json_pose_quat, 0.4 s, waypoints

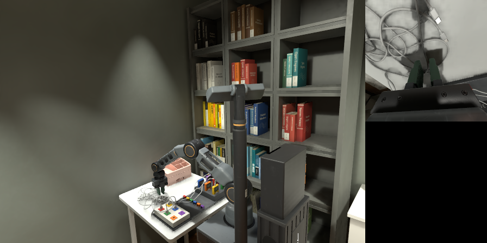R 604 107 44, 0 0 -100, -23 -97 0, 18. Base. Camera -495 832 762, 74 -65 -18, -67 -74 -6
{"arm": {"position": [0.604, 0.107, 0.044], "rotation": [0.001, 0.993, -0.114, 0.000], "gripper": 0.018}, "base": [0.000, 0.000, 0.000]}

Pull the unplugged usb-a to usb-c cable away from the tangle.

{"arm": {"position": [0.603, 0.104, 0.015]}}
